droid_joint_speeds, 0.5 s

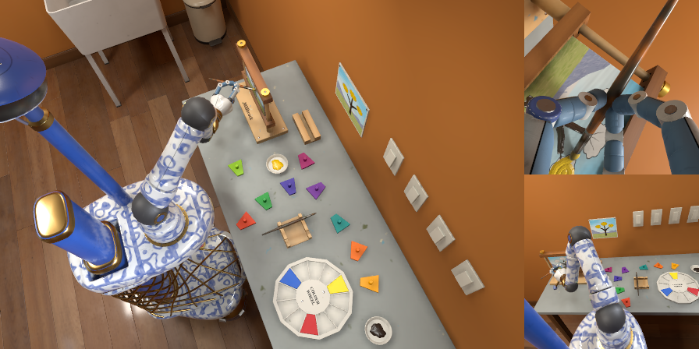R joints -23 48 27 127 0 -76 -25, 470 429 990, 71 70 -10, 0 15 99, 4, tips 0 -14 145, 5 6 142, -5 6 142. Torso joints 555. Base. Camera 310 -584 2285, 9 42 -90, 93 -36 -8

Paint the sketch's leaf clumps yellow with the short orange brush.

[0.04, -0.08, 0.00, 0.12, -0.02, -0.04, 0.03, 0.96, 0.000, 0.000, 0.000, 0.000, 0.000, 0.000, 0.000, 0.000, 0.000, 0.000, 0.000, 0.000, 0.000]
